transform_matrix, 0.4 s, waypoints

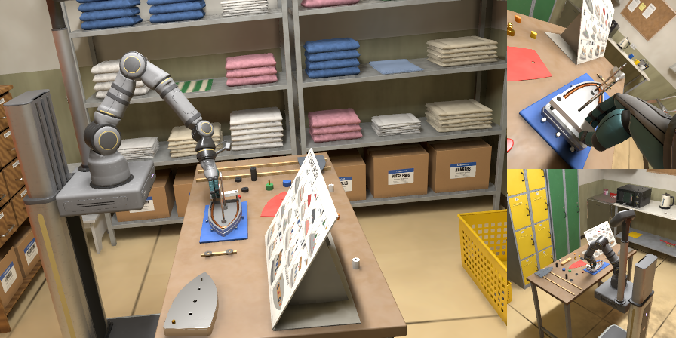R 429 -107 60, 7 0 -100, 5 -100 0, 13, tips 12 27 104, 17 52 105, 3 52 105. Base. Camera 584 -1634 728, -2 93 -36, 100 -2 -9
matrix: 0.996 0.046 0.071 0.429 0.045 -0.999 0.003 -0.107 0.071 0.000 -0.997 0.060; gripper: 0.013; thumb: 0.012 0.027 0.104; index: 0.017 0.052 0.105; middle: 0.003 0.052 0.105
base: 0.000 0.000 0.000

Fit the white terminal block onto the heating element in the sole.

matrix: 0.996 0.046 0.072 0.429 0.046 -0.999 0.004 -0.108 0.072 0.000 -0.997 0.058; gripper: 0.001; thumb: 0.013 0.046 0.097; index: 0.017 0.039 0.100; middle: 0.003 0.045 0.102
